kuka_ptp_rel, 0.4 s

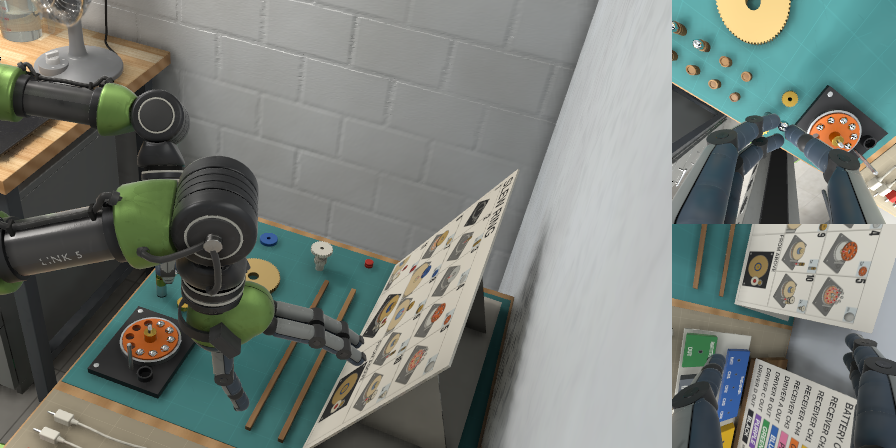R joints -17 20 88 0 -109 0, 639 -48 234, 59 19 -78, 75 23 62, 126, tips 0 -75 146, 12 74 147, -12 74 147. L joints 11 -16 103 39 -78 99, 379 209 77, 0 1 -100, 42 -91 -1, 2, tips 0 10 146, 12 -13 147, -12 -6 146. Torso joints 839. Camera 736 -551 854, -11 77 -62, 97 23 11

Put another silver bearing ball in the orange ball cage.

L: PTP_REL {A1 -8.12, A2 1.66, A3 -4.59, A4 0.63, A5 -2.78, A6 -7.77}
L: GRIP(0.0)
